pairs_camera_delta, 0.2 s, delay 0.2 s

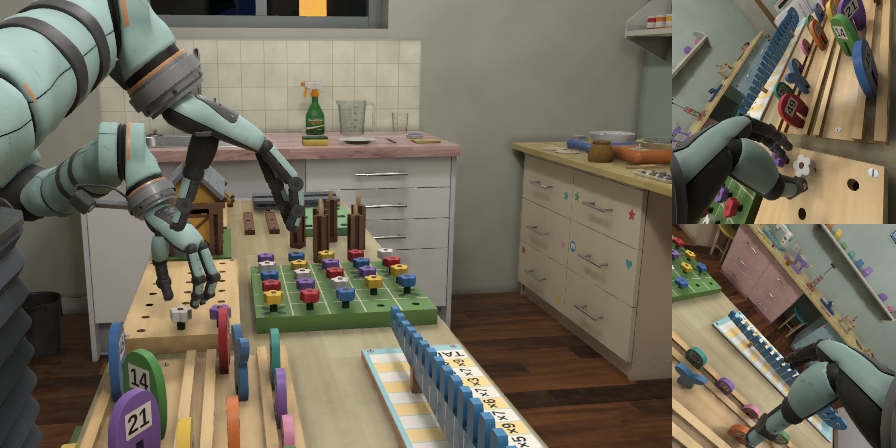R -90 -5 638, 0 98 22, 99 -3 15, 81, tips 13 -10 103, 18 89 104, 3 90 105. L -195 90 914, 0 97 22, -89 -10 45, 35, tips 12 -16 105, 20 -63 105, 5 -64 105. Base. Camera 334, 0 -98 -22

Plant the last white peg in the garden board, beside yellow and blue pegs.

R: position x=+0 y=+0 z=+0 | L: position x=-4 y=+18 z=+0 rotation rx=-0.1 ry=+0.1 rz=+0.2 grip=+1 thumb thumb_x=+0 thumb_y=+0 thumb_z=+0 index index_x=+0 index_y=+0 index_z=+0 middle middle_x=+0 middle_y=+0 middle_z=+0 | base forward=+0 left=+0 turn_left=+0.0
